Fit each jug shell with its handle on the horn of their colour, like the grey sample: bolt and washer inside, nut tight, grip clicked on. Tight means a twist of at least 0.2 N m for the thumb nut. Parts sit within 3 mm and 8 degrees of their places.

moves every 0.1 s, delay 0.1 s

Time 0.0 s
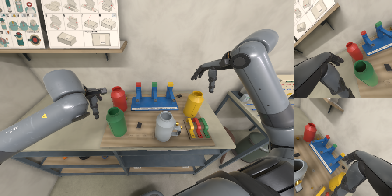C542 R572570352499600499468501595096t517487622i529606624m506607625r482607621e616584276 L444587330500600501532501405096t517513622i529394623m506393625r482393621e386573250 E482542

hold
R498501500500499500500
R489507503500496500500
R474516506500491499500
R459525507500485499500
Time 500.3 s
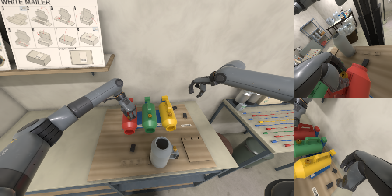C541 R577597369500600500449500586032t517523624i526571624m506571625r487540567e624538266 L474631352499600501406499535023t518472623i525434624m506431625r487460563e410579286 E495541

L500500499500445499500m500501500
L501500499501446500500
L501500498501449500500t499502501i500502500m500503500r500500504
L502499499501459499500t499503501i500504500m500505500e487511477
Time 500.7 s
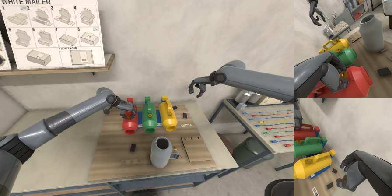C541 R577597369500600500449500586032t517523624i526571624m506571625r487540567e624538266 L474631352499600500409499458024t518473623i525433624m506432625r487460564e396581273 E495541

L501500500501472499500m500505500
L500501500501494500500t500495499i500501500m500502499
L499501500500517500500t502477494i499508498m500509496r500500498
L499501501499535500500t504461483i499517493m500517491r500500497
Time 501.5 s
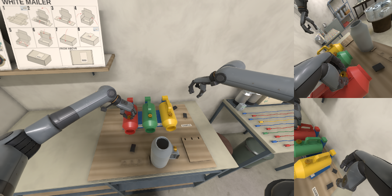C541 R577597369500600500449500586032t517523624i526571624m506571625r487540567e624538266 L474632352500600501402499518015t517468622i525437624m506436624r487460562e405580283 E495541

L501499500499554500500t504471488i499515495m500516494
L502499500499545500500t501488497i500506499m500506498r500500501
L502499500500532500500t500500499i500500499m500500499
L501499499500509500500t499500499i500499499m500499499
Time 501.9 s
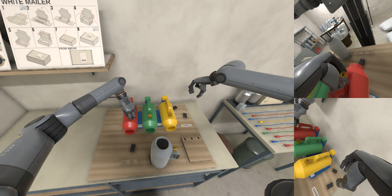C541 R577597369500600500449500586032t517523624i526571624m506571625r487540567e624538266 L474631352500600501433500574018t518470623i525436624m506435625r487460562e420576294 E495541

L500500499500486501500t499501499i500498499m500498499
L500500499500465501500t499501500i500498500m500498500
L499500499500452500500t500502500i500497500m500497500e459508472
L499500498500447500500i500497501m500498500
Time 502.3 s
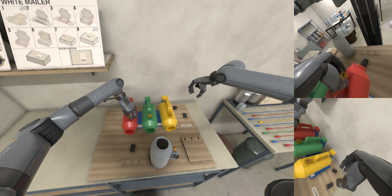C541 R577598369500600500449500586032t517523624i526571624m506571625r487540567e624538266 L474632352499600501408499539023t516473623i525433624m506433624r487460562e410579287 E495541

L500500498500446500500i500499500m500499500
L501501499500446500500i500501500m500501500
L501501499501447500500t500500501i500500501m500500501r500500505e477513468
L501500499501456499500t500498501i500503501m500504501
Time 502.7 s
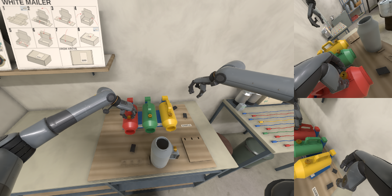C541 R577598369500600500449500586032t517523624i526571624m506571625r487540567e624538266 L474632352499600500408499462025t517474623i525432624m506432624r487460563e397583273 E495541

L501499500501468499500t500497501i500504501e495515483
L500499500501490499500t500496500i500505500m500505500
L500501500500513500500t500495499i500504499m500503499
L499502501500532501500t502476491i499512495m500511494r500500497
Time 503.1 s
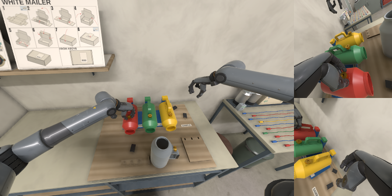C541 R577597369500600500449500586032t517523624i526571624m506571625r487540567e624538266 L474631352500600501416500446020t517472624i525436625m506435625r487460567e396585270 E495541

L500501500500545500500t504465484i499518492m500517491
L500500500500552500500t504467485i499516493m500516492r500500497
L500499501500554500500t504466484i499518493m500518492r500500497
L501499501499555500500i499517494r500500497
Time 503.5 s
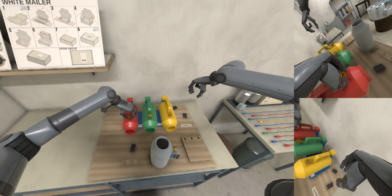C541 R577597369500600500449500586032t517523624i526571624m506571625r487540567e624538266 L474632352499600501401499514015t518469623i525438624m506436624r487460563e405581282 E495541

L501499501499555500500t503468485i499516494r500500497
L502499501499547500500t502471488i499515495m500517493r500500497
L502499500499535500500t501474490i499513496m500515494
L501499500500521500500t501477492i499512497m500513495r500499497
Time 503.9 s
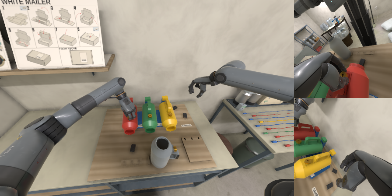C541 R577597369500600500449500586032t517523624i526571624m506571625r487540567e624538266 L474632352500600500431500573015t518469623i525438624m506435625r487460560e420577293 E495541

L501499499500509500500t500480493i499510497m500512495
Lt500484495i499508498m500510496
Lt500487496i500506498m500508497r500499499
Lt500489497i500505498m500507497
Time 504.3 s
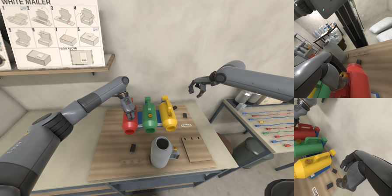C541 R577597369500600500449500586032t517523624i526571624m506571625r487540567e624538266 L474632352500600500437500578017t517470623i525438625m506435625r487458557e423577295 E495541

Lt500495499i500502499m500503499
L501500500t500499500i500500501m500499500r500501501
Lt500501500i500499500
R500500500 Li500499500m500498500
Lt500502500i500498500m500498500
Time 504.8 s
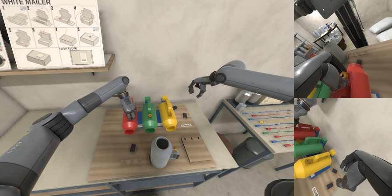C541 R577597369500600500449500586032t517523624i526571624m506571625r487540567e624538266 L474631352500600500437500578020t517472624i525436625m506434625r487459558e423577295 E495541

Lt500503500i500496500m500496500
Li500496500m500498500
Lt499503500
Lt499501499i500499500
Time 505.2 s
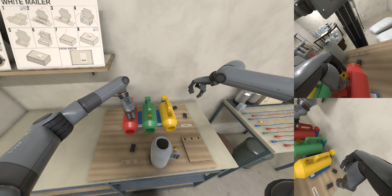C541 R577598369500600500449500586032t517523624i526571624m506571625r487540567e624538266 L474632352500600500437500578027t517475624i525432625m506431625r487459558e423577295 E495541

hold
L500500500500484500500r500500503
L500500500500462500500t500500501r500501505
L498500499500449500500r500501505e455510471
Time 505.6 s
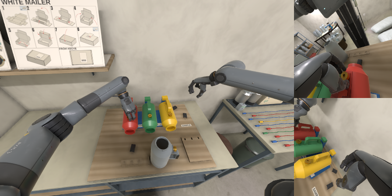C541 R577598369500600500449500586032t517523624i526571624m506571625r487540567e624538266 L474632352500600500425500567028t517476623i525432625m506431625r487459560e416579291 E495541

R498499499 L497500498500446500500r500500503
L498500498501445500500i500499500r500500502
L501500499501445500500t500498500i500502500m500502500r500500503
R502500500 L502500499500447500500t500494500i499506500m500506500r500500503
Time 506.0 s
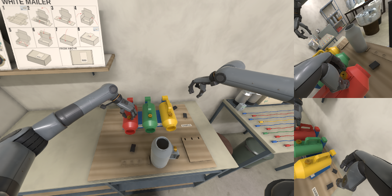C541 R577597369500600500449500586032t517523624i526571624m506571625r487540567e625538266 L474632352499600501400499493028t517476624i525431625m506431625r487460564e400582277 E495541

L502500499500448499500e486518471
L501499499501468499500t500499500i500501500m500502500
L500499500501499499500t502488496i500505498m500506497r500500499
L499501501501526500500t503477492i499510496m500511495r500500497
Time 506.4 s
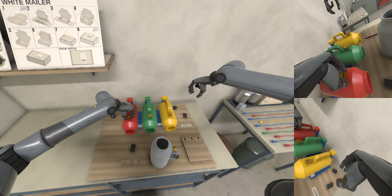C541 R577597369500600500449500586032t517523624i526571624m506571625r487540567e624538266 L474632352500600500419500442021t516473624i525436625m506435625r487460567e396586270 E495541

L500501501500544500500t503474490i499513495m500513494e513492521
L500500500500553500500t503471488i499515494m500514493r500500497
L501499500499555500500t503468486i499517494m500516492r500500497
L501499501499555500500r500500497
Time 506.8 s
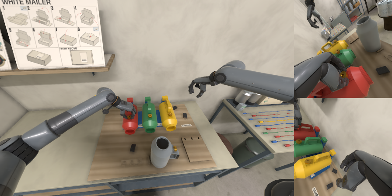C541 R577597369500600500449500586032t517523624i526571624m506571625r487540567e624538266 L474632352499600501400499502016t517469623i525437624m506436624r487460563e405582281 E495541

L502499500499555499500t503470487i499516494m500515493e543485537
L502499500499548499500t501485495i499508497m500507497r500500499
L502498500500536500500t500501500i500500499m500501500r500500502
L501498499500516501500t500501500i500499500m500499500r500500502
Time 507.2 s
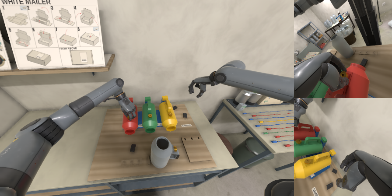C541 R577597369500600500449500586032t517523624i526571624m506571625r487540567e624538266 L474632352501600500427500569017t518470623i525436624m506436624r487460561e420577293 E495541

L501499499500493501500t500501500i500498500m500498500
L500500499500471501500t499501500m500497500e474504485
L499501499500455500500t499501500i500498500m500497500
L499501498500448500500t500500499i500498500
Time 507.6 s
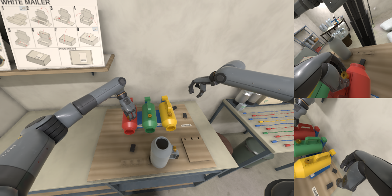C541 R577598369500600500449500586032t517523624i526571624m506571625r487540567e624538266 L474631352500600501415499553023t517473623i525434624m506434624r487460563e412579288 E495541

L499500498500445500500i500499500
R500500500 L499500499500444500500
R501500500 L501500499501445500500t500501501i500498501r500500502e473509467
L502500499501453499500t499498501i500503501m500504500r500500504e485516472
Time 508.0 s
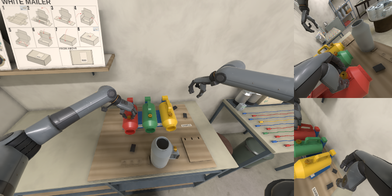C541 R577597369500600500449500586032t517523624i526571624m506571625r487540567e624538266 L473632352499600500403499475024t517473623i525433624m506432624r487460563e398582274 E495541

L502499499501464499500
R500500500 L500499500501485499500t500496500i499505500m500504500
L500500500501508500500t501489497i500505498m500504498
L499501501500528501500t504471489i499514495m500513494r500500498
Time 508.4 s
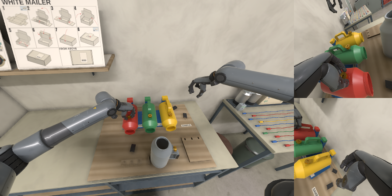C541 R577597369500600500449500586032t517523624i526571624m506571625r487540567e624538266 L474631352500600501419501441020t517472624i525436625m506435625r487460566e396585270 E495541

L499501501499543501500t505463482i499518492m500518491r500500497
L500500501500551500500t504461481i498519493m500519491
L501499502500554499500t503463481r500500497
L501499502499555499500t503464482m500519491r500500497
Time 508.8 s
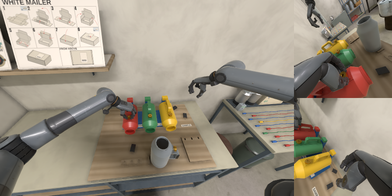C541 R577597369500600500449500586032t517523624i526571624m506571625r487540567e624538266 L474632352499600501400499500015t519468623i525438624m506436624r487460564e404581281 E495541

L502499502499556500500t502467485i499516494m500518492
L502499501500550500500t501472488i499514495m500515494r500500497
L502499501500538500500t500476490i499512496m500513495
L502499500499524500500t499479492i499509496m500511495r500499497
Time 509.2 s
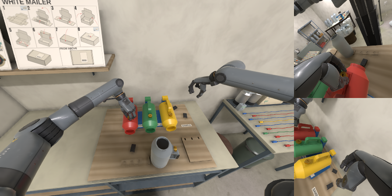C541 R577597369500600500449500586032t517523624i526571624m506571625r487540567e624538266 L473632352500600501426499568015t519468623i525438624m506436624r487460560e420577293 E495541

L502499500500511500500t498482494i499509497m500509496
Lt497484494i499508497r500499498
L502499499500501500500t497482493i499509497m500510495r500499499
Lt498479492i499511496m500512495r500499499
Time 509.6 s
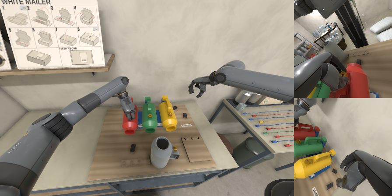C541 R577597369500600500449500586032t517523624i526571624m506571625r487540567e624538266 L474632352500600501437499577016t519469623i525437624m506435624r487459557e423577294 E495541

Lt499489497i500505499m500506498
Lt500500501i500499500m500500501r500501501
Lt500501500m500499500r500501501
Lt500501500i500498500m500498500
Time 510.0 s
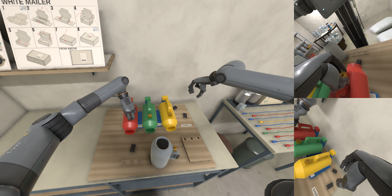C541 R577597369500600500449500586032t517523624i526571624m506571625r487540567e624538266 L474632352500600501437500578018t520471623i525436624m506435625r487459557e422577294 E495541

Lt499501499i500498500m500497499
Lt499501499i500497500m500497500
Li500498500m500499500
Lt499500500i500499500
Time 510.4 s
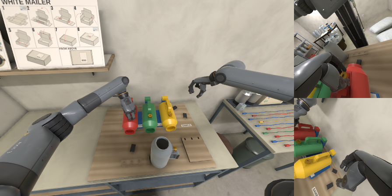C541 R577597369500600500449500586032t517523624i526571624m506571625r487540567e624538266 L474632352500600501437500578024t520473623i525434624m506432624r487459558e423577294 E495541

L501500500500488500500
L500500500500466500500
L498500499500450500500
R498499499 L498500498500445500500e454510466
